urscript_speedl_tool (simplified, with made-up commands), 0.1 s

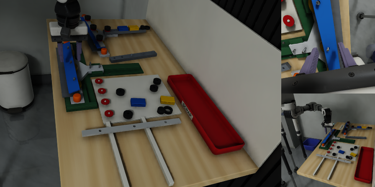R -176 467 717, 1 100 -1, -93 0 -35, 46. Base. Camera 536, 9 64 77, 99 -15 0

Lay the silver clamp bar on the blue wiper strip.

speedl(in_tool([0.229, -0.072, -0.015, -0.04, 0.01, -1.17]), a=5)
rq_move(186)
set_base([0.000, 0.000, 0.00])
